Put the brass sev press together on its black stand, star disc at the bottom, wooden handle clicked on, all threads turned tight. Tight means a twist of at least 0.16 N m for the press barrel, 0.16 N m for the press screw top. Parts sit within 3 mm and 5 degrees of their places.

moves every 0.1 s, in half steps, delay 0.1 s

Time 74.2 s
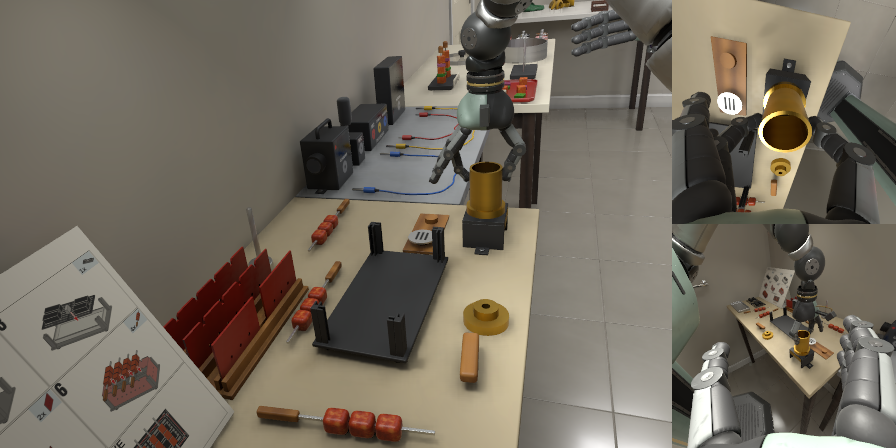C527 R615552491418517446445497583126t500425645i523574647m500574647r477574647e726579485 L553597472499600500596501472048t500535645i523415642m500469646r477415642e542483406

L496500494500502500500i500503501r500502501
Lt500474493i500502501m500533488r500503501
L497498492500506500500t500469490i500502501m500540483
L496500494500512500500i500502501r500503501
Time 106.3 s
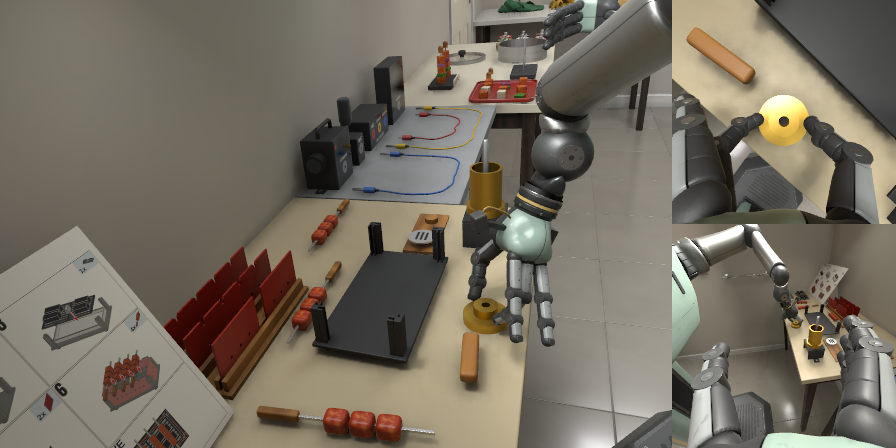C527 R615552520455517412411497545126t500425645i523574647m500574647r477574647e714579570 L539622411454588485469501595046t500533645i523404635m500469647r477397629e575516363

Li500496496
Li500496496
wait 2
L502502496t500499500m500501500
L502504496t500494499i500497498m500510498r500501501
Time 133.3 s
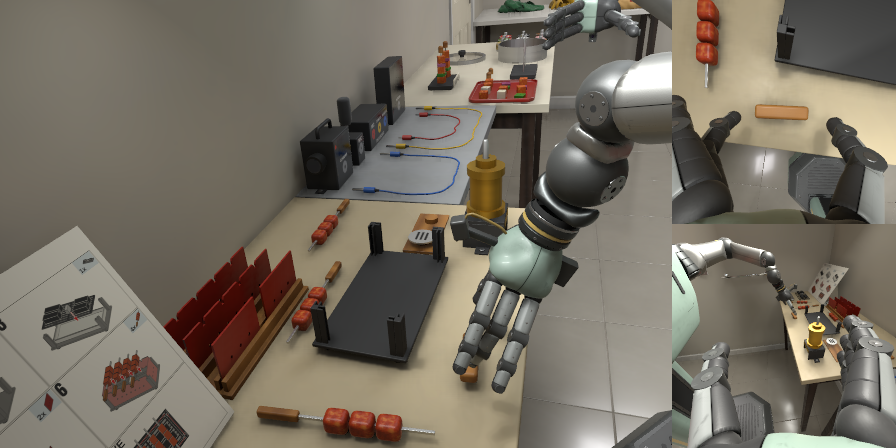C527 R615552519455517412411497545126t500425645i523574647m500574647r477574647e714579570 L531612385456589512526501596101t500561645i523398629m500442647r477397629e602527318

L503502499502498501500
hold
L503498499500500500500
hold
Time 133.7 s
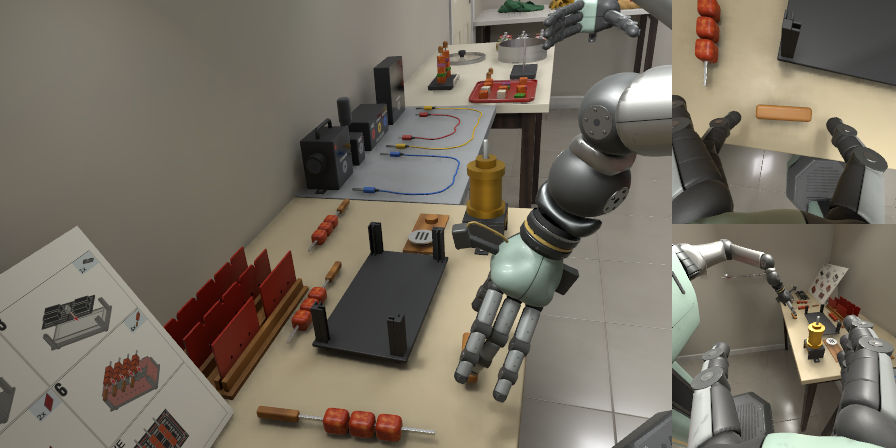C527 R615552519455517412411497545126t500425645i523574647m500574647r477574647e714579570 L531614385455588512525500597101t500561645i523398629m500442647r477397629e602528317

L500506500
L497516501500498500500
L495530502
L494536504
L495532502
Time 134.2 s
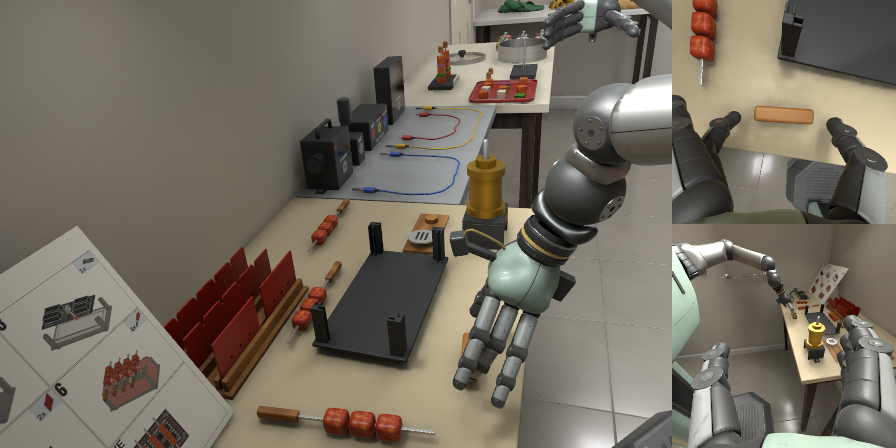C527 R615552519455517412411497545126t500425645i523574647m500574647r477574647e714579570 L530617385455588512525500597101t500561645i523398629m500442647r477397629e601529319

L496520500
L498510499
hold
hold
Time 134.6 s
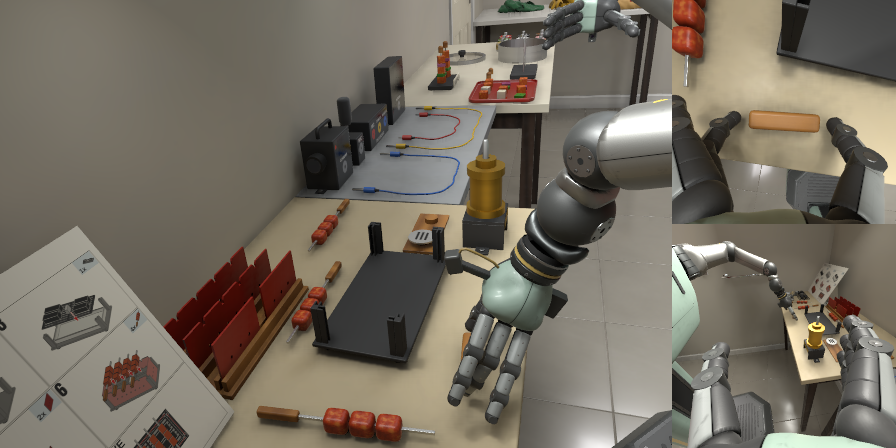C527 R615552519455517412411497545126t500425645i523574647m500574647r477574647e714579570 L528623386455588511525500597101t500561645i523398629m500442647r477397629e599530320

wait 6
L502498501
hold
hold
hold
Lt500496500m500502500
Lt500492500m500506500
Lt500489500m500509500
Lt500490500m500511500
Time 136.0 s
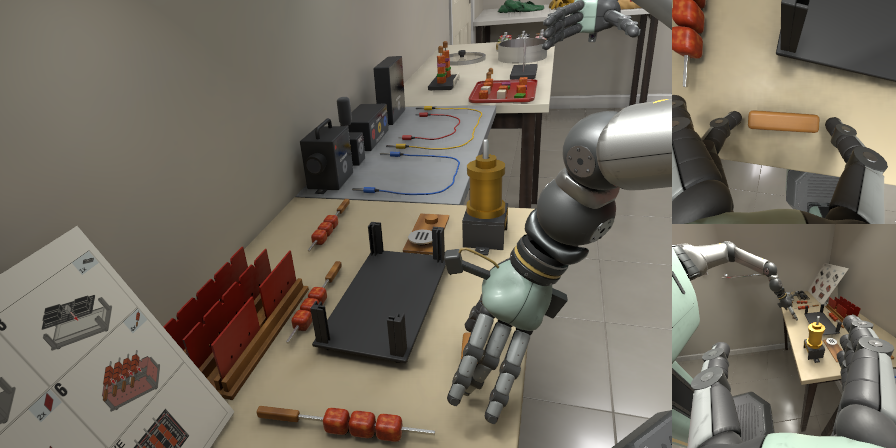C527 R615552519455517412411497545126t500425645i523574647m500574647r477574647e714579570 L528623386455588511525500597097t500558645i523398629m500443647r477397629e599530320

Lt500493500m500511500
Lt500495500m500511500
Lt500499501i500501501m500511500r500501501
Lt500480499i500505504m500536493r500505504
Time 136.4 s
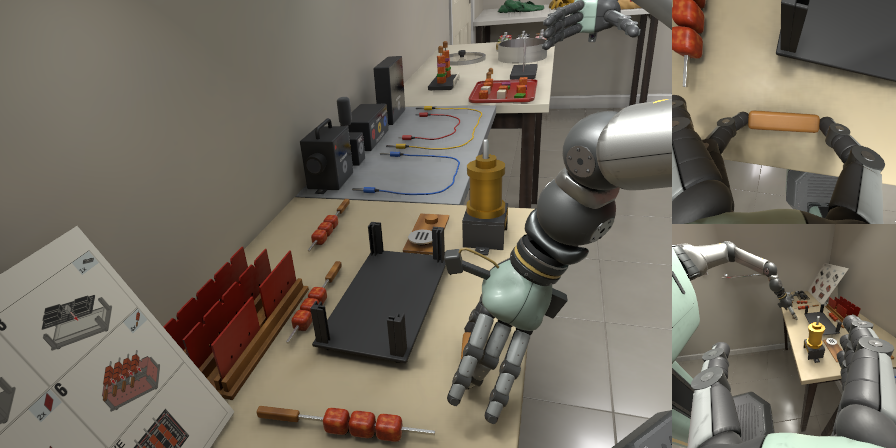C527 R615552519455517412411497545126t500425645i523574647m500574647r477574647e714579570 L528623386455588511525500597081t500551645i523398629m500452647r477397629e599530320

Lt500462494i500506505m500557480r500506505
Lt500455490i500506505m500560475r500506505
L502494501t500452487i500506505m500562470r500506505
L502486501t500450486i500506505m500563470r500506505
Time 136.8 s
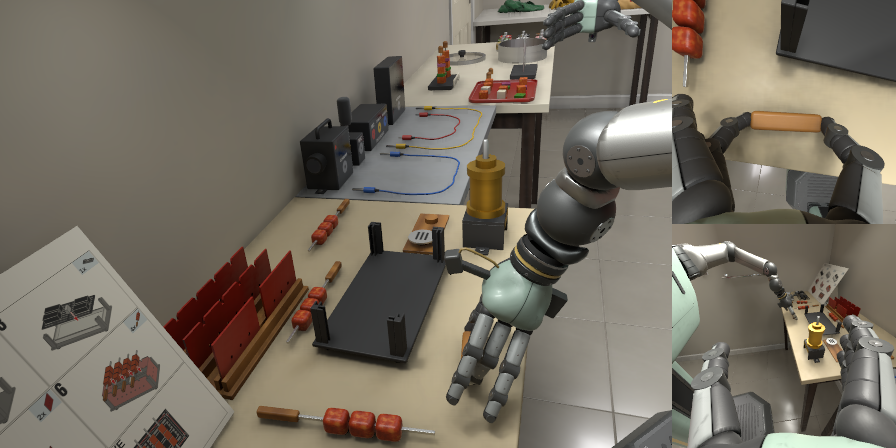C527 R615552519455517412411497545126t500425645i523574647m500574647r477574647e714579570 L528623386455588512525500597077t500551645i523403634m500457647r477402633e599530320

L504472504i500507505r500507505
L506456510t500453487i500507504r500507504
L512442529500502500500
L522434554500504500500i500505503r500506504e481460524
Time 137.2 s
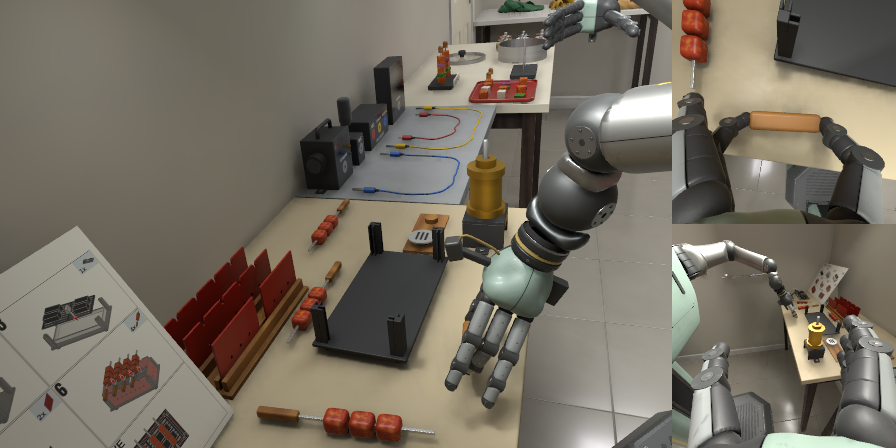C527 R615552519455517412411497545126t500425645i523574647m500574647r477574647e714579570 L529617387455588512525500597076t500550645i523410639m500456647r477410639e599529320

L531436576i500507504r500507504
L537440590498502499500
L540442599500504500500r500503502
L542442599500504500500i500503501r500503501
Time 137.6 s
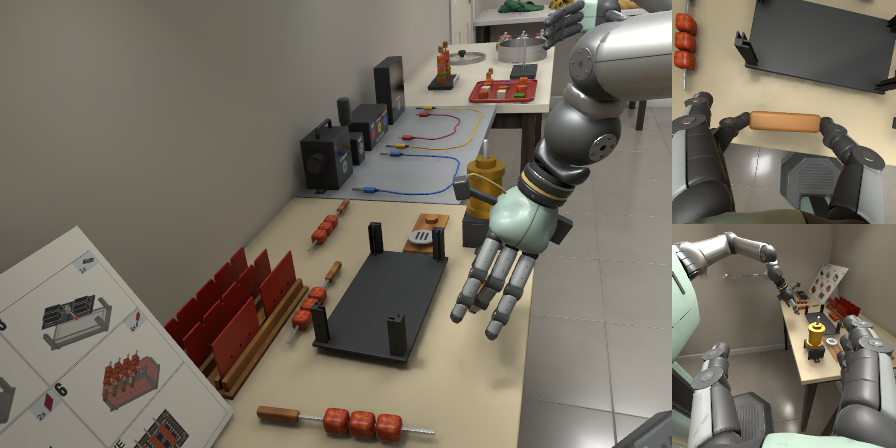C527 R615552519455517412411497545126t500425645i523574647m500574647r477574647e714579570 L535604402455588513527500596076t500550645i523417643m500456647r477417643e593520328

L542444599500504500500
L542444599i500502501r500501500e464442589
L541442601500504500500i500502501r500502501e472438596
L540442599e481440596
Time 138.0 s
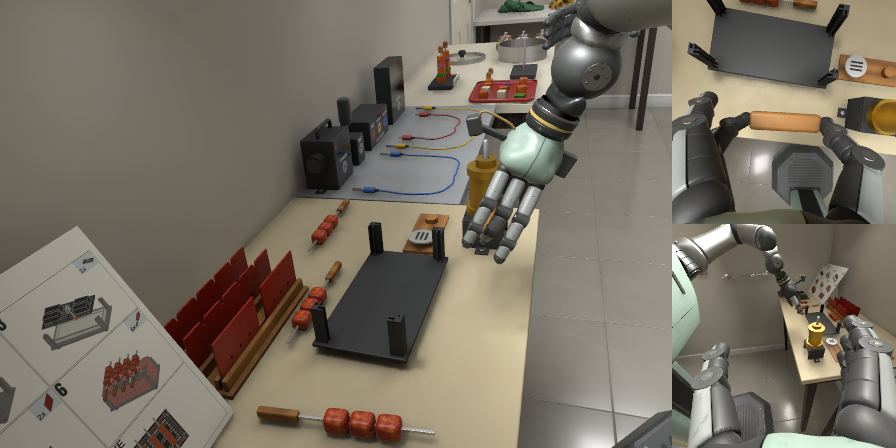C527 R615552519455517412411497545126t500425645i523574647m500574647r477574647e714579570 L544592424455588514529500596076t500550645i523420644m500456647r477420644e585509345

L542444599500504500500e496430601
L541444597e506432599
L542444595501504498500e518432598
L536450588e523440588
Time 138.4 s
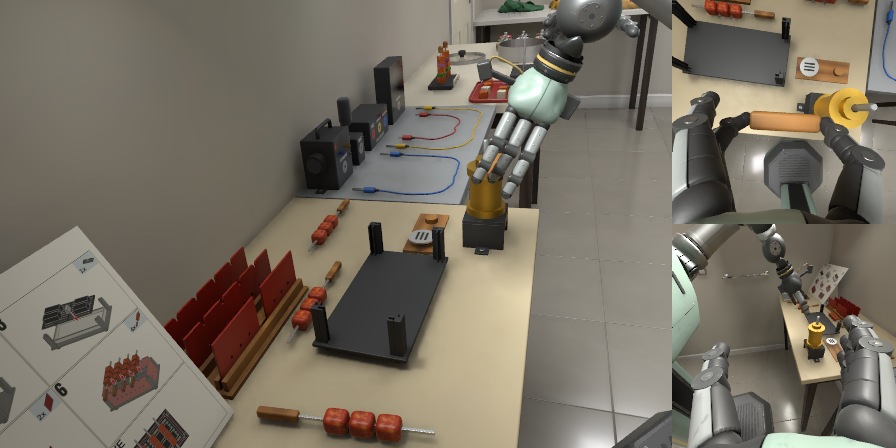C527 R615552520455517412411497545126t500425645i523574647m500574647r477574647e714579570 L552579447455588515532500595076t500550645i523422645m500456647r477422645e583494367

L531460576500504500500e519458577
L527474563e512478564
L520490544
L512504526
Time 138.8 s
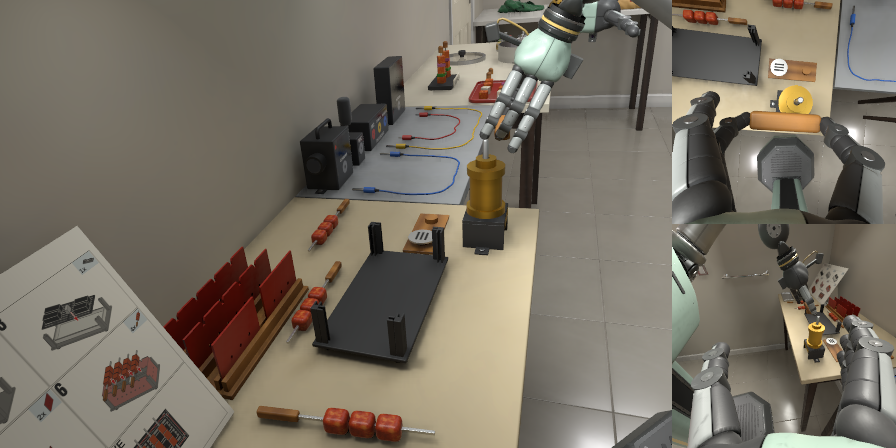C527 R615552520455517412411497545126t500425645i523574647m500574647r477574647e714579570 L560571464456588515534500594076t500550645i523422645m500456647r477422645e588484384

L506508510502502501500
hold
hold
hold
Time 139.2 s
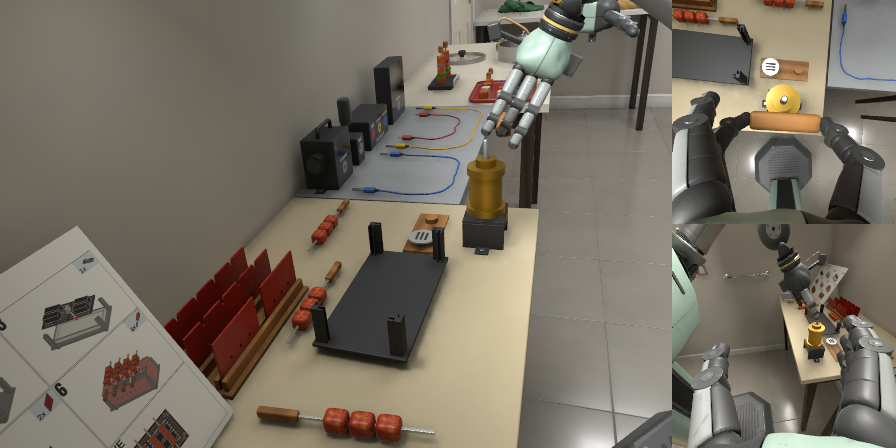C527 R615552520455517412411497545126t500425645i523574647m500574647r477574647e714579570 L561572468456588516534500594076t500550645i523422645m500456647r477422645e588484387

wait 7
L502498496
hold
hold
L494500499
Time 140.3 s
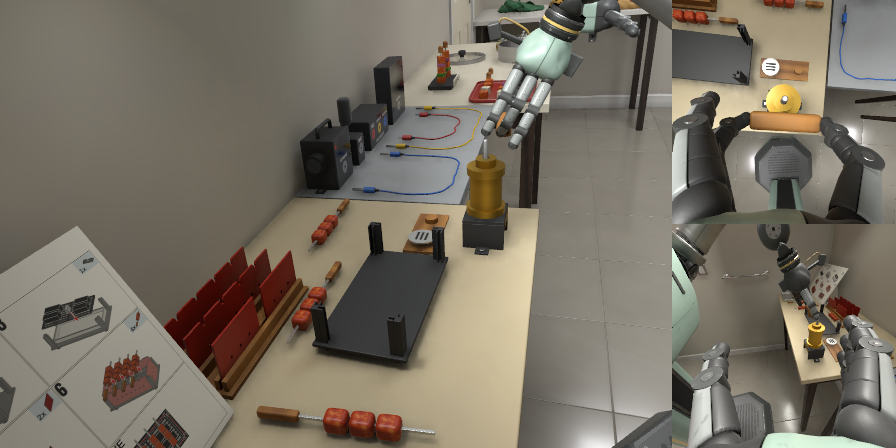C527 R615552520455517412411497545126t500425645i523574647m500574647r477574647e714579570 L561572468456588516535500594076t500550645i523422645m500456647r477422645e588484387

L484500501
L472502506
L467504508
L477508506
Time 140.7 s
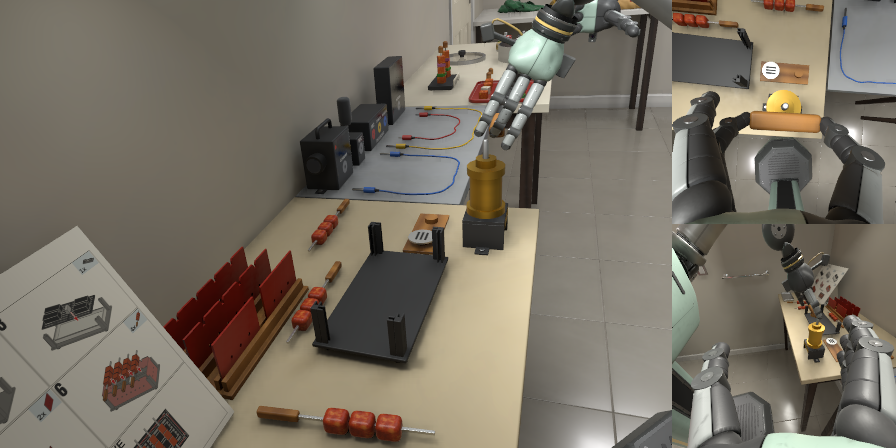C527 R615552520455517412411497545126t500425645i523574647m500574647r477574647e714579570 L557572469456588516535500594076t500550645i523422645m500456647r477422645e587486388

L489512504
L498514499
L502512496
L502506496
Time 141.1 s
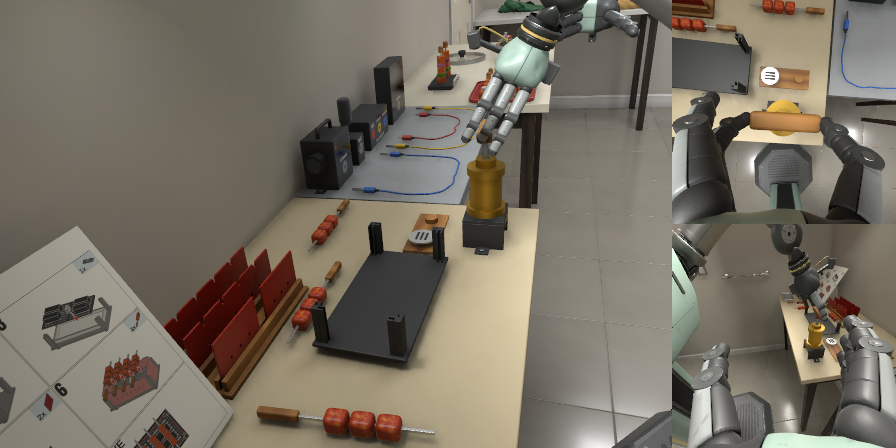C527 R615552520455517412411497545126t500425645i523574647m500574647r477574647e714579570 L554575470456588516535500594076t500550645i523422645m500456647r477422645e585488389

hold
hold
L501504498
L499510497
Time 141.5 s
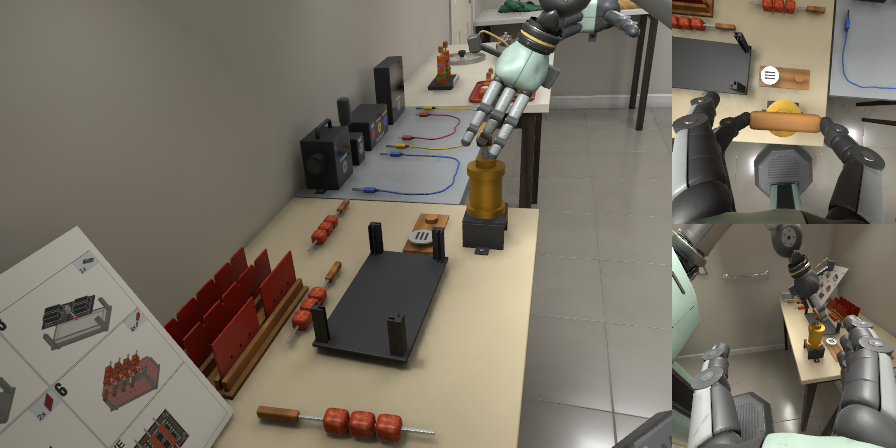C527 R615552520455517412411497545126t500425645i523574647m500574647r477574647e714579570 L554576470456588516535500594076t500550645i523422645m500456647r477422645e585488389

L499514497
L500516496
L500516496
hold
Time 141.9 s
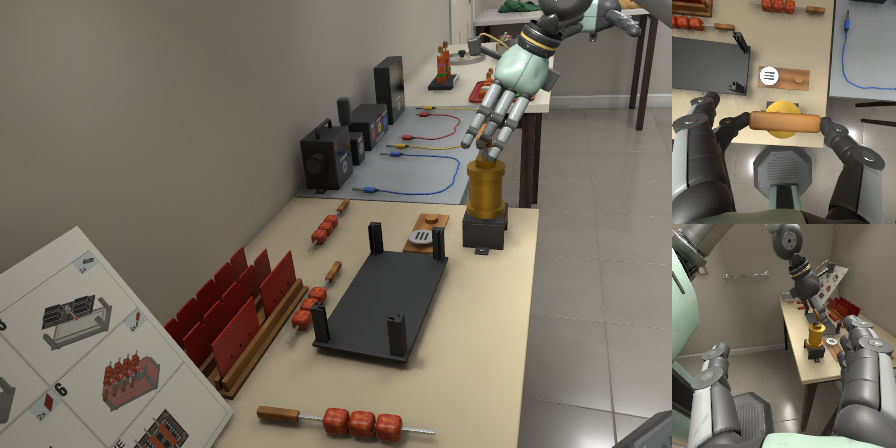C527 R615551519455517412411497545126t500425645i523574647m500574647r477574647e714579570 L553577470455588517535500594076t500550645i523422645m500456646r477422645e584489389

hold
L499516497
L499518497
Lm500565469
hold
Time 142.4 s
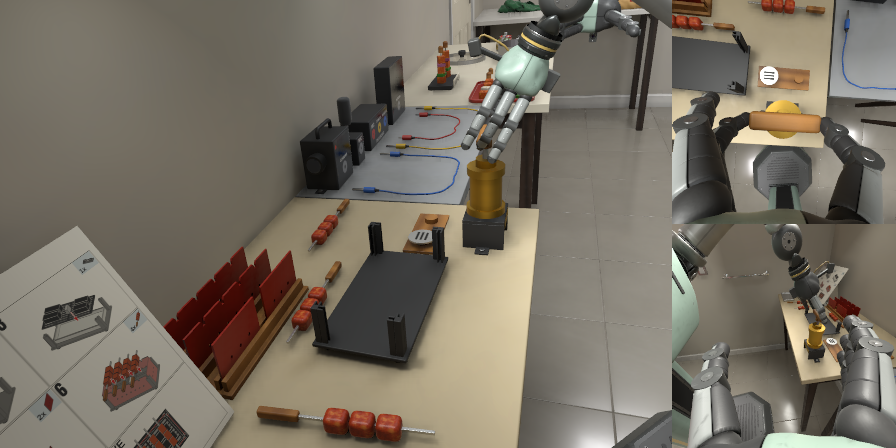C527 R615552519455517412411497545126t500425645i523574647m500574647r477574647e714579571 L553578470455588517535499594076t500550645i523422645m500456646r477422645e584489389

hold
L497520496
L496522498
hold
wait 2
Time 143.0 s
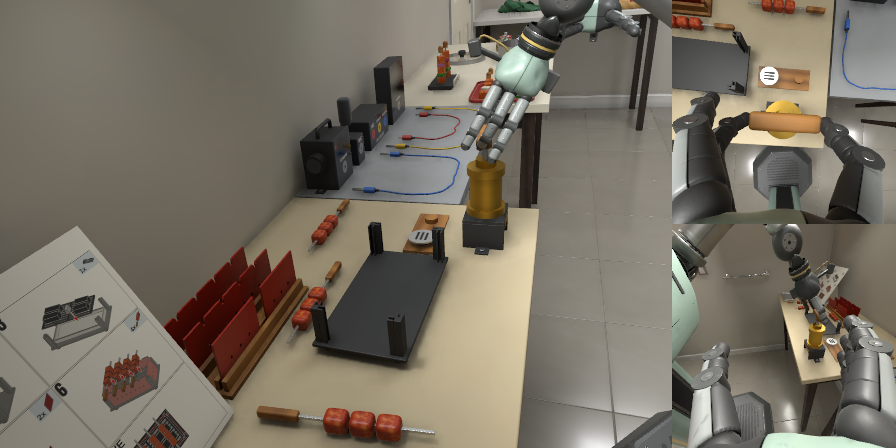C527 R615551519455517412411497545126t500425645i523574647m500574647r477574647e714579571 L553578470455588517534500594076t500550645i523422645m500456646r477422645e584490390

L499514497
L500504496
L502486496
L502466496
L504444497
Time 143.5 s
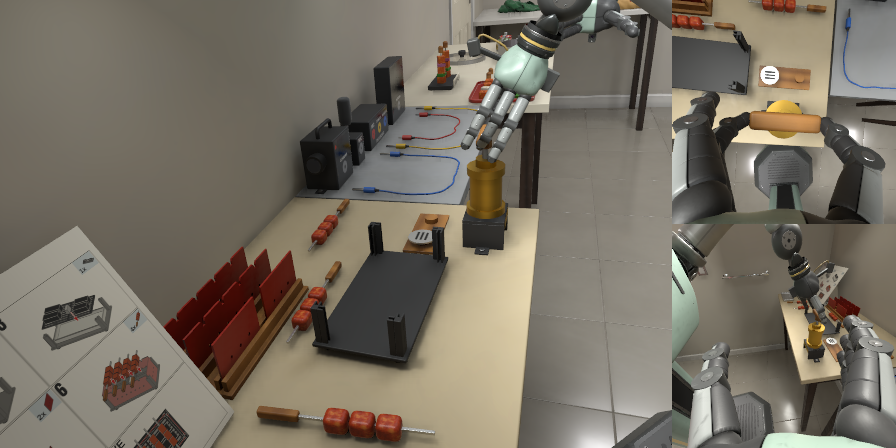C527 R614552520455517412411497545126t500425645i523574647m500574647r477574647e714579571 L553577470456588516535500594076t500550645i523422645m500456647r477422645e584489389

L506432496e523466494
L504440497
L502456496
L502472496
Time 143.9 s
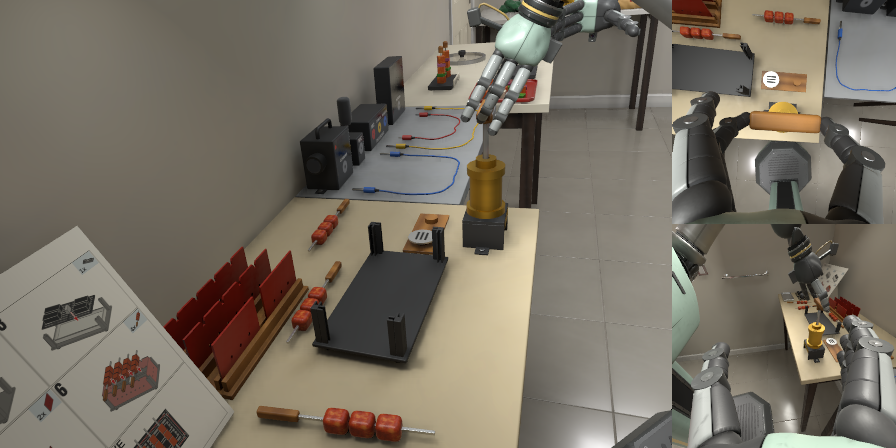C527 R615551520455517412411497545126t500425645i523574647m500574647r477574647e714579570 L554565470456588516535500594076t500550645i523422645m500456647r477422645e588483387

L501480498
hold
hold
L504492497
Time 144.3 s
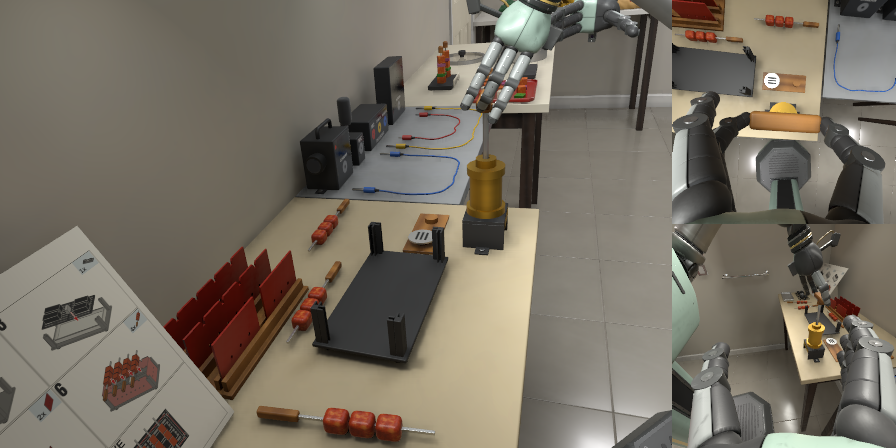C527 R615552520455517412411497545126t500425645i523574647m500574647r477574647e714579570 L553562470456588516535500594076t500550645i523422645m500456647r477422645e590482387

hold
L504494497
L503500499
L504510497
L504528497
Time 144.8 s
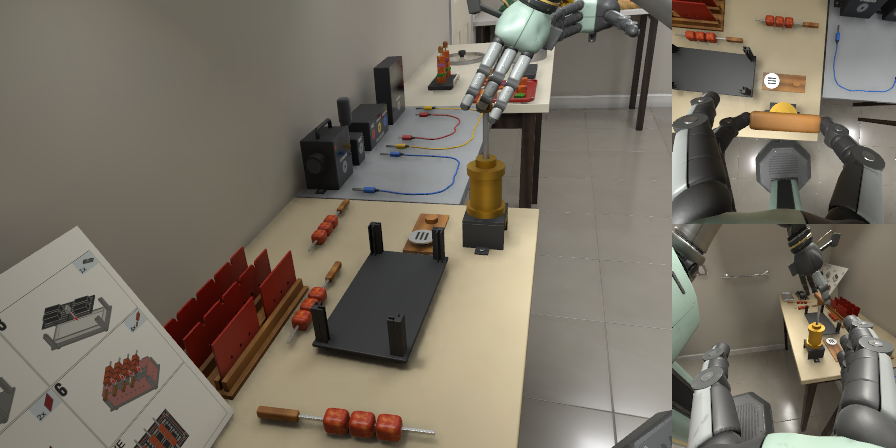C527 R615552520455517412411497545126t500425645i523574647m500574647r477574647e714579570 L554562470456588516535500594076t500550645i523422645m500456647r477422645e590482387

L502544496
L500550496
L502552496
L504542497
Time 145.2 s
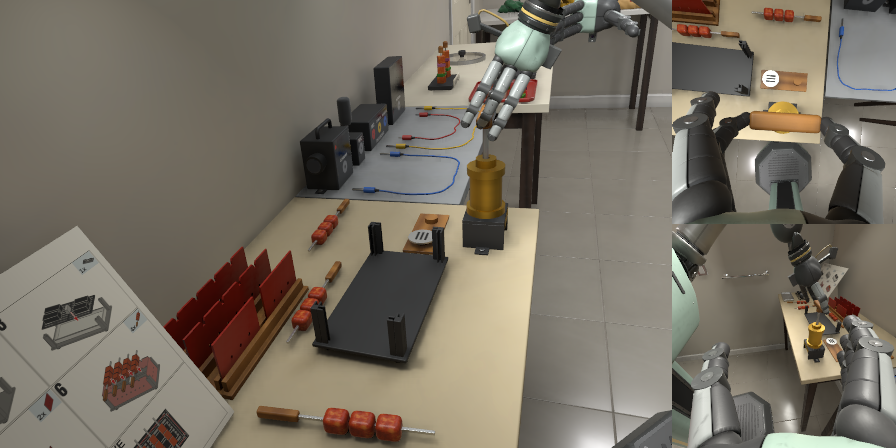C527 R615552520455517412411497545126t500425645i523574647m500574647r477574647e714579570 L553570470456588516535500594076t500550645i523422645m500456647r477422645e587486388

L504530497
L502520496
L500514496
L500508496
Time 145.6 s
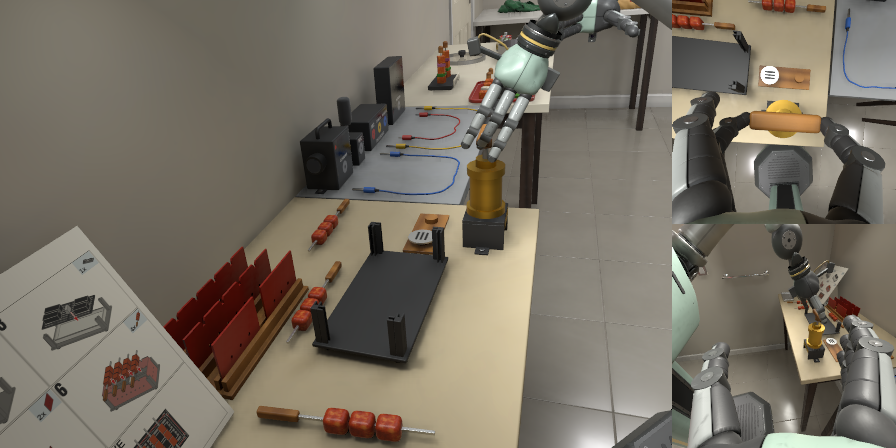C527 R615552520455517412411497545126t500425645i523574647m500574647r477574647e714579570 L553578470456588516535500594076t500550645i523422645m500456646r477422645e584489389

hold
hold
L502504496t500475497m500538491
L502500496t500501500m500500501
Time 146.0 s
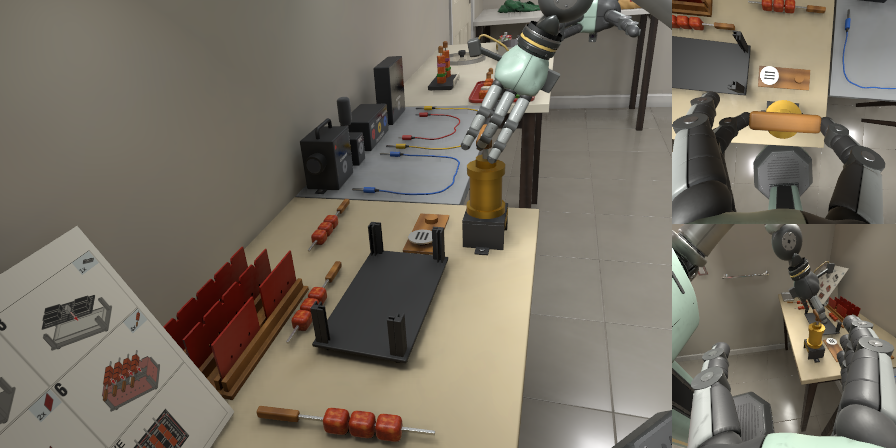C527 R615552520455517412411497545126t500425645i523574647m500574647r477574647e714579570 L553578470455588517535500594076t500550645i523422645m500456646r477422645e584489389

L502500496
L502498496m500500501
Lt500501500m500501500
L502494496m500500499
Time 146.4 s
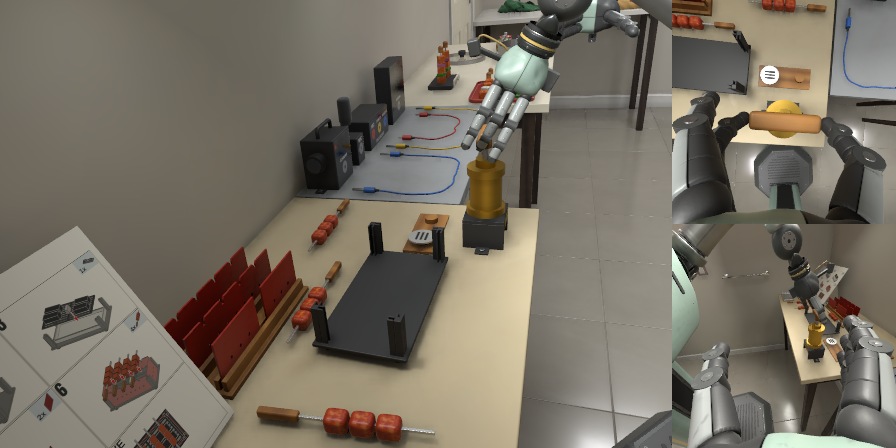C527 R615552520455517412411497545126t500425645i523574647m500574647r477574647e714579570 L553578470456588516535500594081t500552645i523422645m500453647r477422645e584489389

L502488496t500504501i500498499m500496500r500498499
L502480496t500510500i500487493m500488499r500487493
L504468496t500514500i500482489m500485499r500483490e514480498
L506452496t500511500i500481488m500488500r500483489
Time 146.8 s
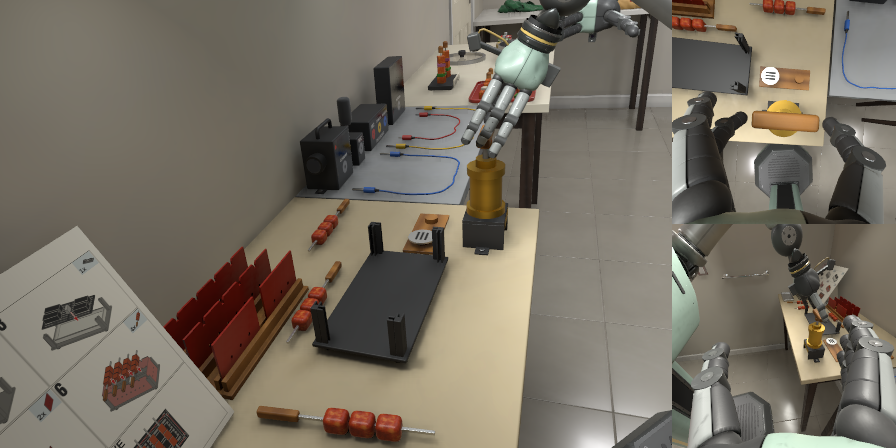C527 R615552520455517412411497545126t500425645i523574647m500574647r477574647e714579570 L554575470456588516534500594093t500558645i523416642m500446647r477416642e585488389

L514432494t500506500i500487491m500494500r500489492
L520420492t500501500i500492494r500491493
L523416489t500498500i500496496r500494495e542452488
L523418489r500496496e553446489
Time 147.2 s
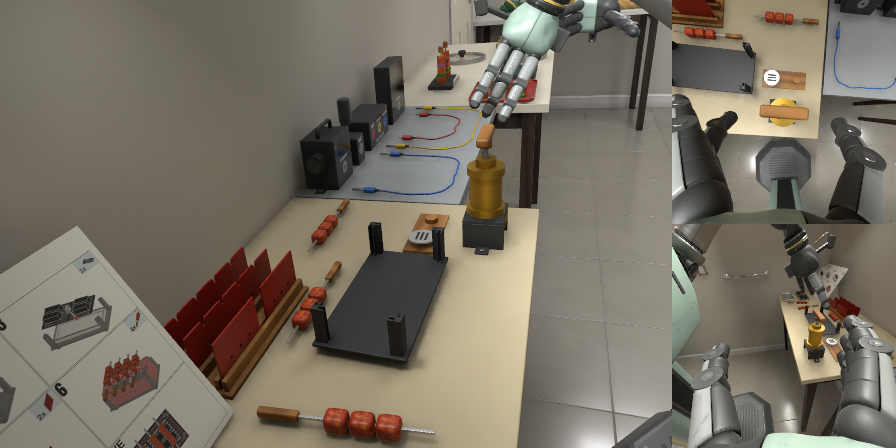C527 R615552520455517412411497545126t500425645i523574647m500574647r477574647e714579570 L557560469456588516535500594110t500566645i523400631m500438647r477400632e590481386

L522430488i500498498e543458490
L518446491i500496496r500497497e526476493
L513464493i500496496r500498498
L507478495
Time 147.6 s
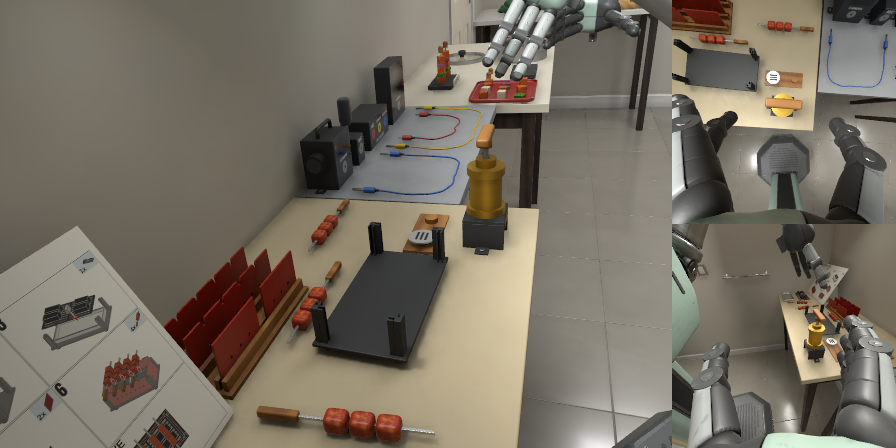C527 R615552520455517412411497545126t500425645i523574647m500574647r477574647e714579570 L561546467456588517535500594108t500564645i523400632m500438647r477401632e599472383

Li500496496
Li500496496
Li500496496r500497498
hold
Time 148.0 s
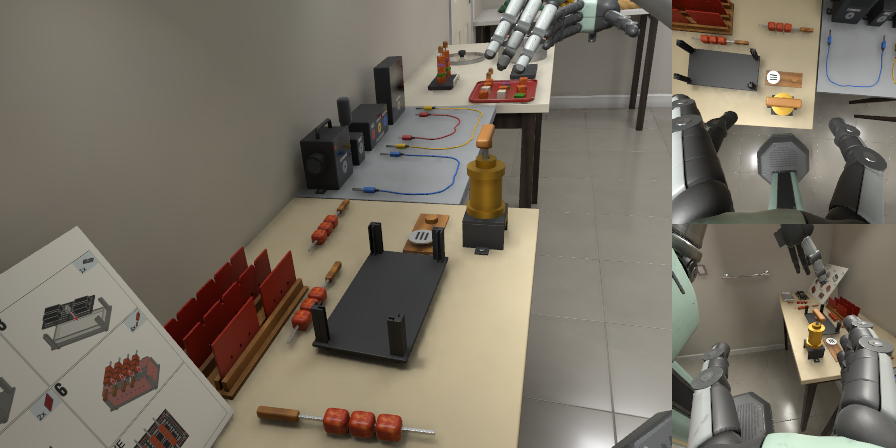C527 R615552520455517412411497545126t500425645i523574647m500574647r477574647e714579570 L561545467456588516535500594108t500564645i523401632m500438647r477402633e600471382

L502498496r500496496
Lr500497497
Li500496496
hold
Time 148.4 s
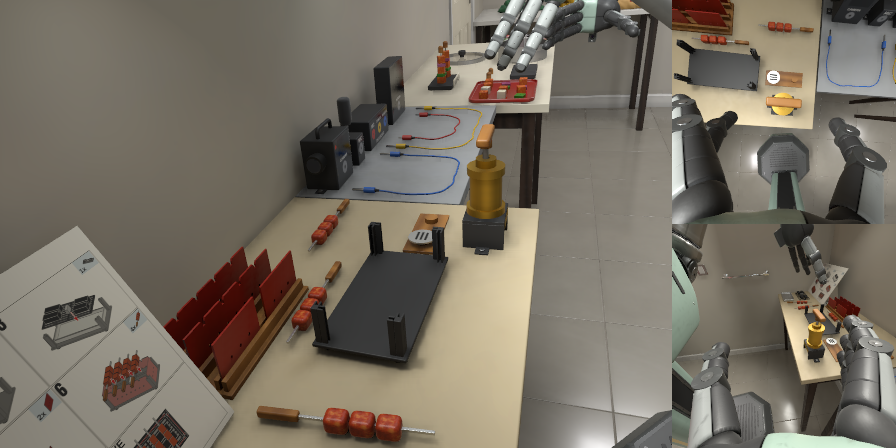C527 R615552520455517412411497545126t500425645i523574647m500574647r477574647e714579570 L561545467456588516535500594108t500564645i523401633m500438647r477399630e600471382

hold
Li500496496
hold
hold
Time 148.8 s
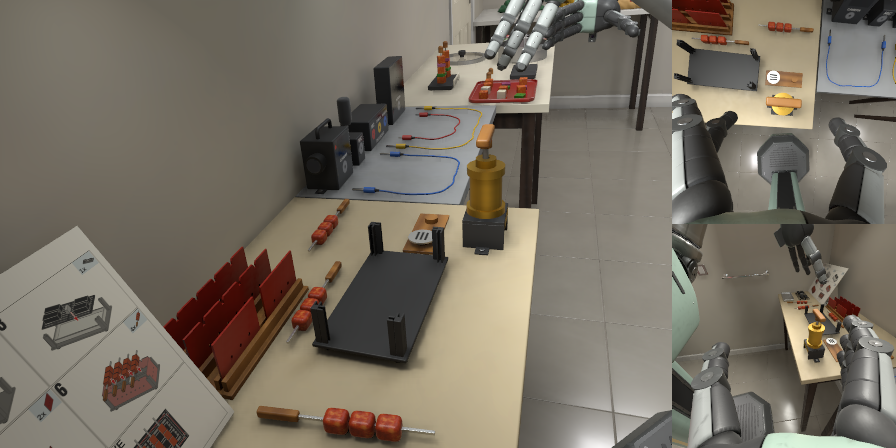C527 R615552520455517412411497545126t500425645i523574647m500574647r477574647e714579570 L561545467456588516535500594108t500564645i523402633m500438647r477398629e600471382

Li500496496
hold
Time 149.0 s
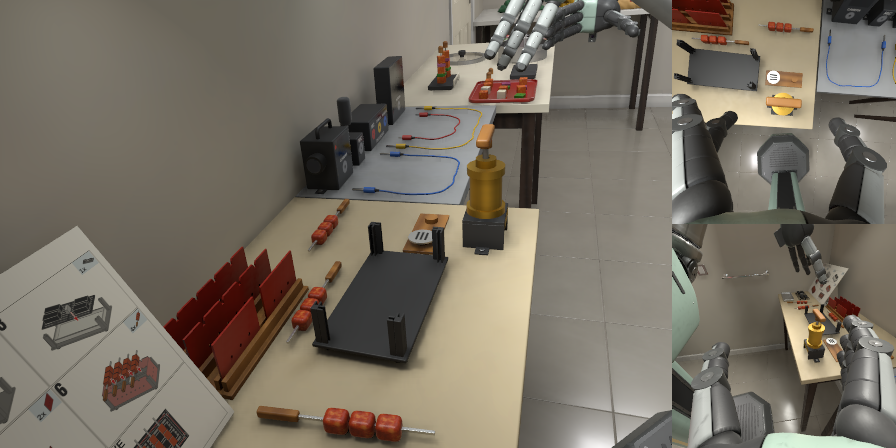C527 R615552520455517412411497545126t500425645i523574647m500574647r477574647e714579570 L561545467456588516535500594108t500564645i523402633m500438647r477398629e600471382

hold
hold
Li500496496
hold
hold
hold
Li500496496
hold
hold
hold
Li500496496
hold
hold
hold
hold
Li500496497
hold
hold
Li500496496
hold
Li500496497
hold
hold
Li500499499
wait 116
done
